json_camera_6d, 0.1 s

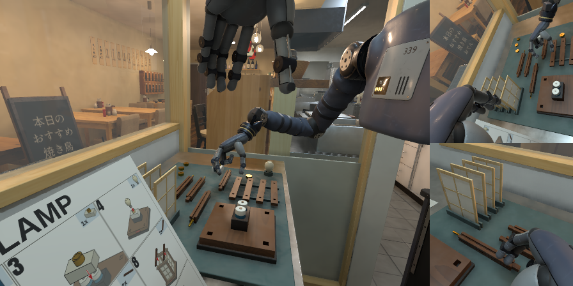R 50 90 734, 1 95 -31, -100 1 1, 56, tips 15 12 124, 23 83 126, 7 82 125, -10 40 66, -21 39 60. L 46 -76 278, -2 97 24, 45 23 -86, 96, tips 15 12 123, 21 -106 124, 4 -106 125, -13 -107 122, -28 -104 102. Base. Camera 380, 2 -97 -24
{"right": {"position": [0.050, 0.090, 0.734], "rotation": [-0.013, -0.311, -0.950, -1.000, 0.011, 0.010], "gripper": 0.056, "thumb": [0.015, 0.012, 0.124], "index": [0.023, 0.083, 0.126], "middle": [0.007, 0.082, 0.125], "ring": [-0.010, 0.040, 0.066], "little": [-0.021, 0.039, 0.060]}, "left": {"position": [0.046, -0.076, 0.278], "rotation": [0.890, -0.091, 0.446, 0.455, 0.228, -0.861], "gripper": 0.096, "thumb": [0.015, 0.012, 0.123], "index": [0.021, -0.106, 0.124], "middle": [0.004, -0.106, 0.125], "ring": [-0.013, -0.107, 0.122], "little": [-0.028, -0.104, 0.102]}, "base": [0.000, 0.000, 0.000]}

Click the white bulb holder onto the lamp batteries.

{"right": {"position": [0.043, 0.083, 0.786], "rotation": [-0.059, -0.202, -0.978, -0.998, 0.009, 0.059], "gripper": 0.056, "thumb": [0.015, 0.012, 0.124], "index": [0.023, 0.082, 0.126], "middle": [0.007, 0.082, 0.125], "ring": [-0.010, 0.040, 0.065], "little": [-0.021, 0.039, 0.060]}, "left": {"position": [0.046, -0.076, 0.278], "rotation": [0.890, -0.090, 0.446, 0.455, 0.227, -0.861], "gripper": 0.096, "thumb": [0.015, 0.012, 0.123], "index": [0.021, -0.106, 0.124], "middle": [0.004, -0.106, 0.125], "ring": [-0.013, -0.107, 0.122], "little": [-0.028, -0.104, 0.102]}, "base": [0.000, 0.000, 0.000]}
